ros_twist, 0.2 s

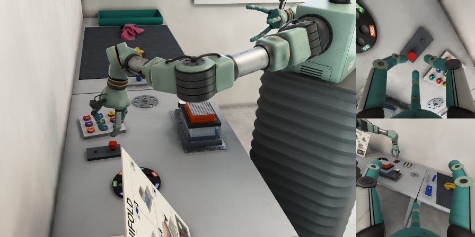R 397 -209 290, 38 92 -7, 87 -39 -30, 142, tips 0 -82 147, 71 41 147, -71 41 147. L 459 579 95, 15 13 -98, 80 57 19, 40, tips 0 29 146, 24 -14 146, -24 -14 146. Base. Camera -301 1186 683, 54 -68 -50, -77 -64 2

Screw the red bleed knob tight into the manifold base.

right_twist: {linear: {x: 0.000, y: 0.000, z: 0.000}, angular: {x: 0.00, y: 0.00, z: 0.00}}
right_gripper: {position: 0.142}
right_thumb: {thumb_x: 0.000, thumb_y: 0.000, thumb_z: 0.000}
right_index: {index_x: 0.000, index_y: 0.000, index_z: 0.000}
right_middle: {middle_x: 0.000, middle_y: 0.000, middle_z: 0.000}
left_twist: {linear: {x: -0.003, y: -0.004, z: -0.053}, angular: {x: -0.35, y: 0.40, z: 0.00}}
left_gripper: {position: 0.043}
left_thumb: {thumb_x: 0.000, thumb_y: 0.000, thumb_z: 0.000}
left_index: {index_x: 0.000, index_y: 0.000, index_z: 0.000}
left_middle: {middle_x: 0.000, middle_y: 0.000, middle_z: 0.000}
cmd_vel: {linear: {x: 0.000, y: 0.000}, angular: {z: 0.00}}
